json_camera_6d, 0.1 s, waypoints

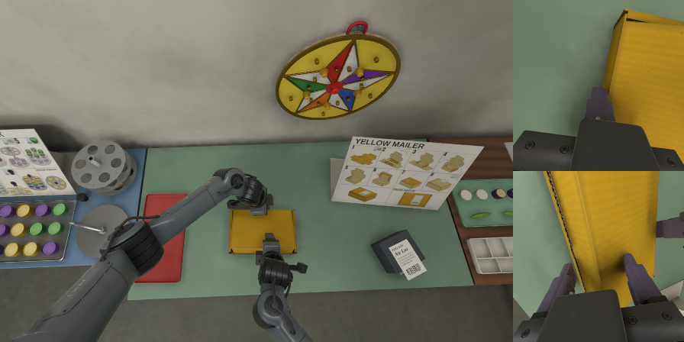R 43 255 830, -1 -3 100, 0 -100 -3, 68. L 33 133 919, 26 35 90, 0 93 -36, 0. Base. Head 0 69. Camera 978, 0 -36 -93
{"right": {"position": [0.043, 0.255, 0.830], "rotation": [-1.000, 0.000, -0.007, 0.000, -1.000, -0.031], "gripper": 0.068}, "left": {"position": [0.033, 0.133, 0.919], "rotation": [0.966, -0.094, -0.241, 0.000, 0.932, -0.362], "gripper": 0.000}, "base": [0.000, 0.000, 0.000], "head": [0.001, 1.199]}

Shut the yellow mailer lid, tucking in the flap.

{"right": {"position": [0.043, 0.270, 0.835], "rotation": [-1.000, -0.002, -0.007, 0.001, -0.970, 0.242], "gripper": 0.067}, "left": {"position": [0.034, 0.133, 0.919], "rotation": [0.966, -0.095, -0.241, 0.001, 0.932, -0.363], "gripper": 0.000}, "base": [0.000, 0.000, 0.000], "head": [0.004, 1.198]}
